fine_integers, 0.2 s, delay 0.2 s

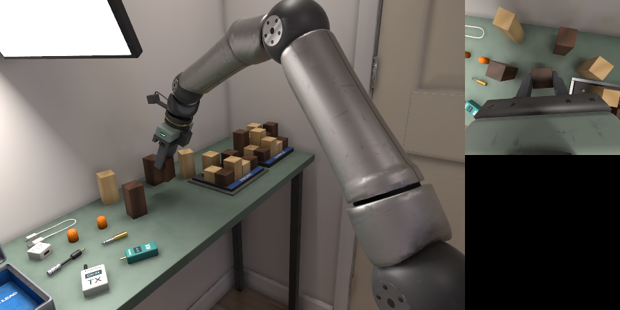R 695 -181 110, 42 11 -90, 24 -97 0, 39. Base. Camera 19 384 462, 57 -73 -37, -80 -60 -5
69520,-18149,10968,-29872,-3702,-6885,3900,0,0,0

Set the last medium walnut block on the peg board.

68700,-27420,14694,-30221,-2255,-6942,2905,-18,3,1
